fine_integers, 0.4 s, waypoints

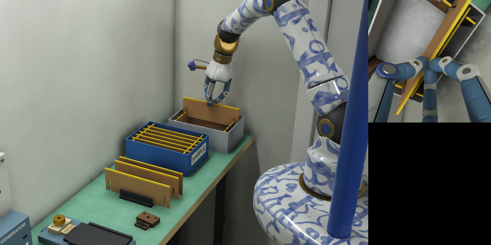R 602 -114 124, 18 8 -98, 40 -92 0, 0, tips 0 -10 146, 6 4 146, -6 4 146. Base. Camera -520 1029 808, 67 -61 -43, -67 -74 2
60214,-11388,12447,-30163,-6300,-3001,8,0,-969,14641,558,445,14590,-594,424,14621,0,0,0

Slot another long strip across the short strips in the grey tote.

60260,-11345,8538,-30185,-6300,-2898,0,-100,-10,14135,-538,-301,13837,499,-267,13881,5,6,0
